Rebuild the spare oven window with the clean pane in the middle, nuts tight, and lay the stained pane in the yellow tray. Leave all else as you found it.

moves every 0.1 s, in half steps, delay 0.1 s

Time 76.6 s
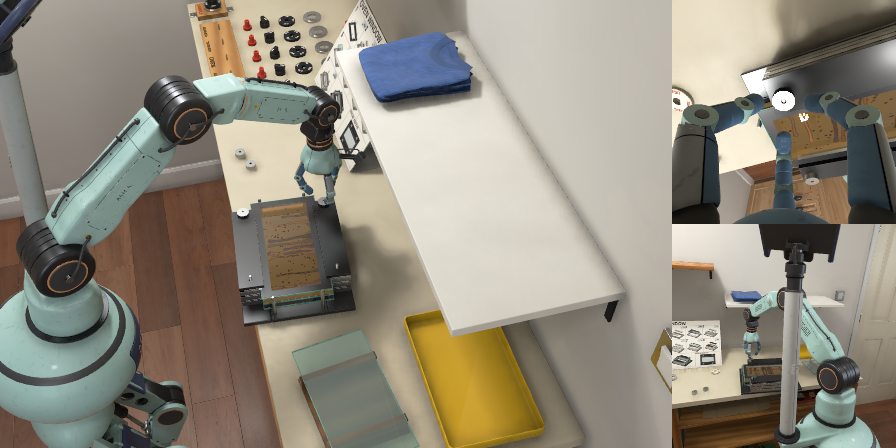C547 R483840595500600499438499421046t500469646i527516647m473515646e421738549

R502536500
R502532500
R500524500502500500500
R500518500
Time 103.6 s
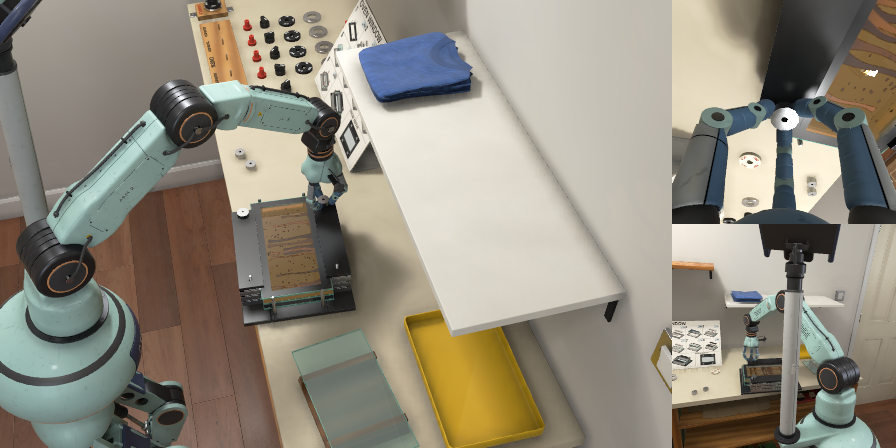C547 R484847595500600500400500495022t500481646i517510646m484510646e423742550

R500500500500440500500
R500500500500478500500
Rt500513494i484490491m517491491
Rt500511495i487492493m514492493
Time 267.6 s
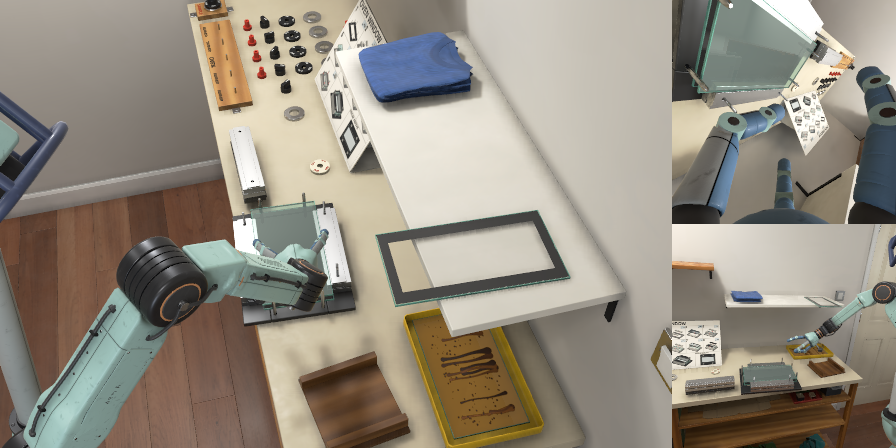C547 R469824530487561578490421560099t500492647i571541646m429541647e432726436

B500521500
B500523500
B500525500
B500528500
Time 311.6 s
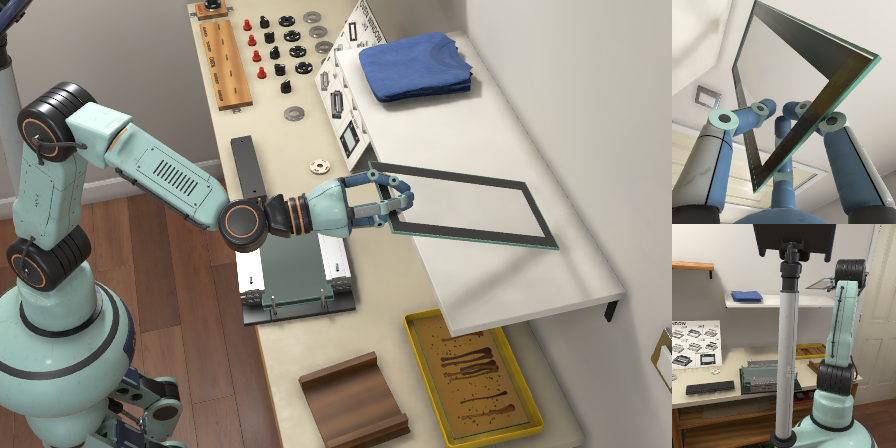C547 R519725475598496522497400499008t500482649i508502647m491504648e385706502

R400510521501474496500
R398514522501472496500
R397514524501470496500
R395514525501470496500
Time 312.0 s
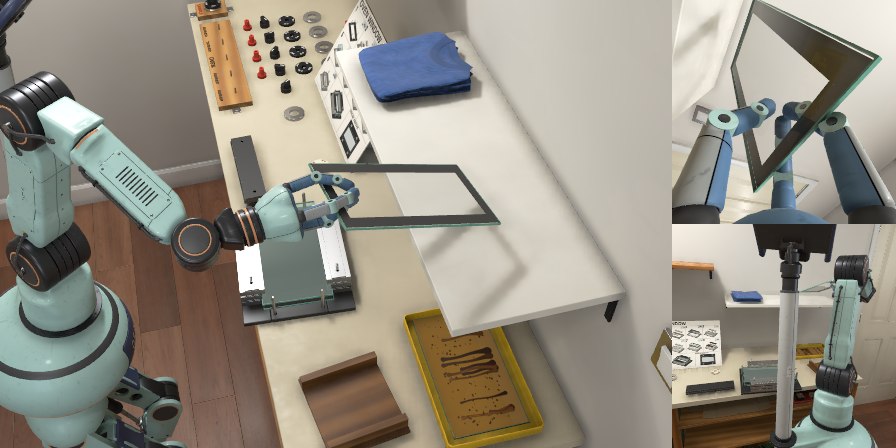C547 R497728480592495539495400498008t500482649i508502647m491504648e375703506

R392514523501470496500
R394514523501470496500
R395514525501470496500
R401516525503470495500
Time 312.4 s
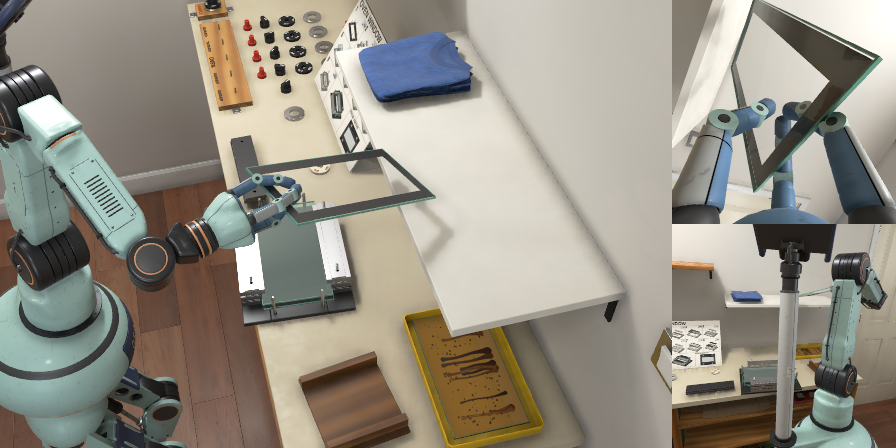C547 R473731486581494558495400497008t500482649i508502647m491504648e369701509

R410522527503470495500
R436538531501468496500
R459556535501466498500
R489576538501466498500
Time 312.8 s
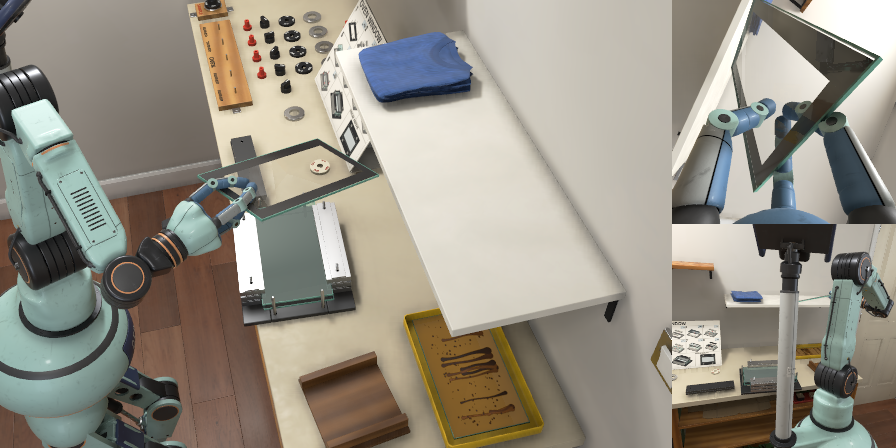C547 R456738493567493574494400495008t500482649i508502647m491504648e368701509

R509588543501466498500
R520596545502466500500
R522598546502466500500
R523598548500466498500
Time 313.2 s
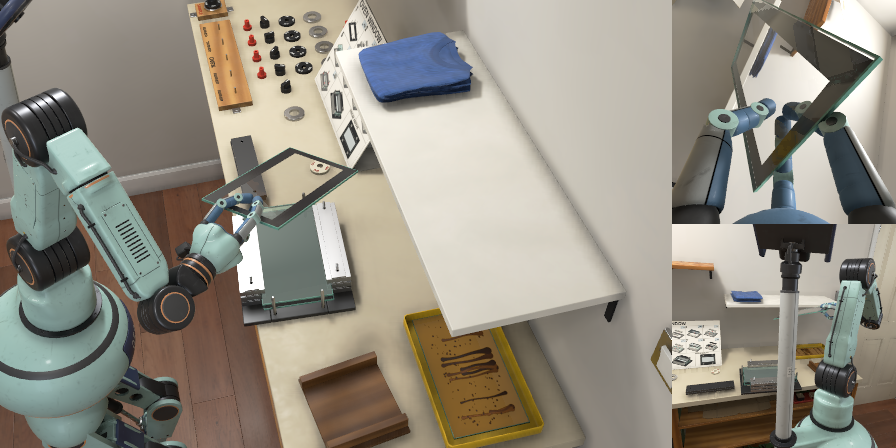C547 R457757503547493588496400494008t500482649i508502647m492504648e380705498

R523594550500468498500
R522590552500470500500
R519590557500470500500
R517588560500472500500
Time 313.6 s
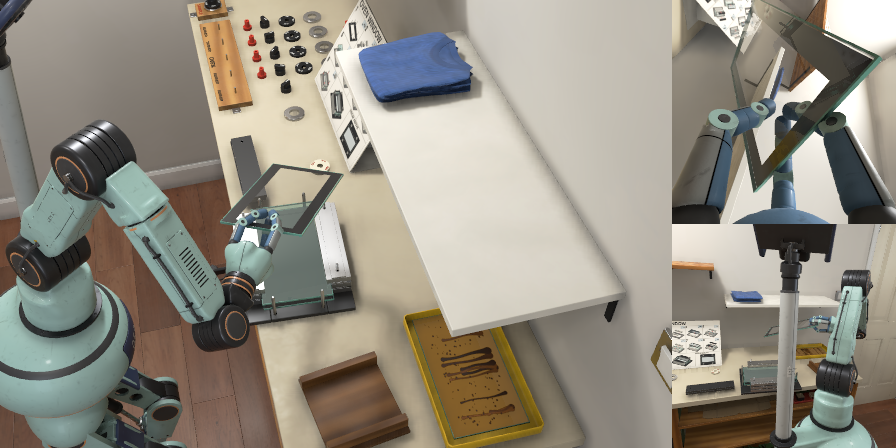C547 R462778515524494597497400495008t500482649i508502647m492504648e399715489

R518588562500472500500
R520586563500472500500
R520584561500472500500
R517584558500474500500
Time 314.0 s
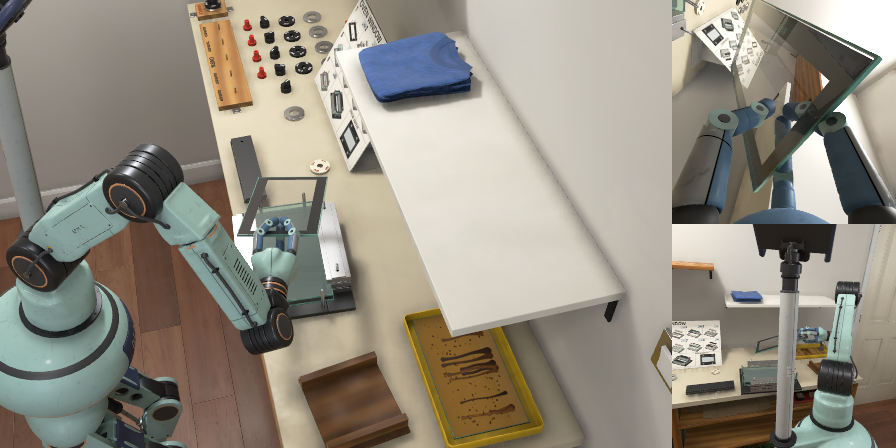C547 R465797528502496600499400496008t500482649i508502647m492503648e416728489

R513582552500478500500
R510570539500484500500
R506558525500490500500
R503540512
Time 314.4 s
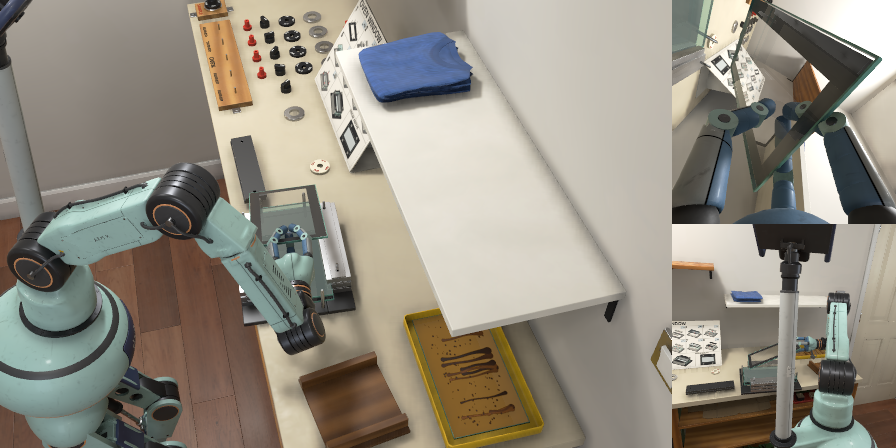C547 R467814538486497599499400497008t500482649i508502647m492503648e430742493

R500524502
hold
hold
R500498500
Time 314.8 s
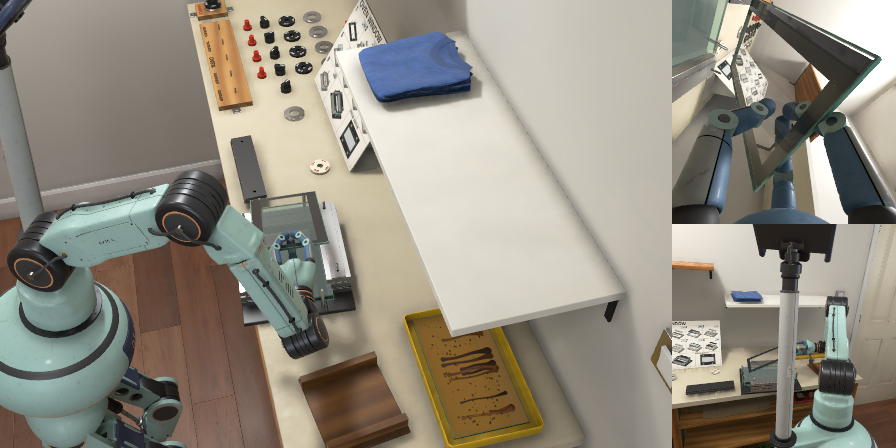C547 R468819539485498599499400498008t500482649i508502647m492504648e433747493

R500498500504500501500
R500498500505500503500
R500498500505500503500
hold
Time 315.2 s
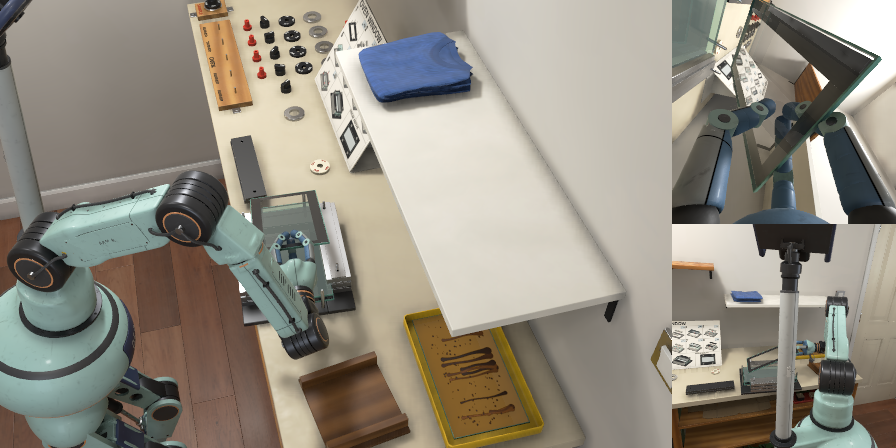C547 R468819539485498599500400497008t500482649i508502647m492503648e433747493

R498500500
R498512507
R498524515504498501500
R498534517
